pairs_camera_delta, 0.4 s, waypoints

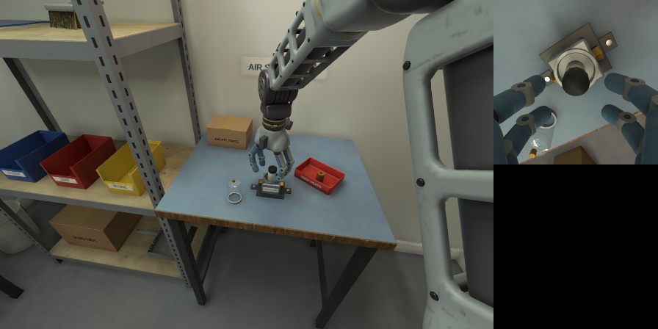R 69 17 647, -1 79 62, 77 40 -49, 58, tips 18 -37 146, 18 37 147, -18 35 147, -18 -35 146. Camera 505, 0 -79 -61

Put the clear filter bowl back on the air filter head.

position x=-3 y=-19 z=-16 rotation rx=-0.1 ry=-10.2 rz=-8.0 grip=+1 thumb thumb_x=+0 thumb_y=-1 thumb_z=+0 index index_x=+0 index_y=+0 index_z=+0 middle middle_x=+0 middle_y=+1 middle_z=+0 ring ring_x=+0 ring_y=-2 ring_z=+0
